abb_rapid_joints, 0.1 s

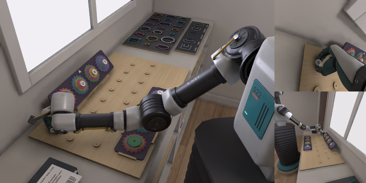R joints 41 6 50 -27 -67 58, 623 -374 27, 2 -2 -100, 57 -82 2, 21, tips 15 27 124, 24 63 125, 6 62 125, -10 40 62, -21 40 55. Torso joints 382. Base. Camera 397 357 756, -12 -78 -61, -99 13 2
MoveAbsJ [40.7,6.0,50.3,-26.9,-67.0,57.9], vmax, fine, tool0;
g_MoveTo 20.8;
Set_thumb [14.6,26.5,124.2];
Set_index [23.9,62.7,125.0];
Set_middle [6.2,62.0,125.1];
Set_ring [-9.6,39.9,61.6];
Set_little [-20.8,39.7,55.5];
Set_torso [381.6];
Set_base [0.0,0.0,0.0];

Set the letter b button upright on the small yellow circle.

MoveAbsJ [40.3,6.0,53.3,-26.7,-69.2,56.5], vmax, fine, tool0;
g_MoveTo 6.3;
Set_thumb [16.2,41.9,120.0];
Set_index [22.7,56.2,123.1];
Set_middle [6.0,55.7,122.5];
Set_ring [-9.5,39.9,58.7];
Set_little [-20.6,39.7,54.4];
Set_base [0.0,-0.1,0.0];
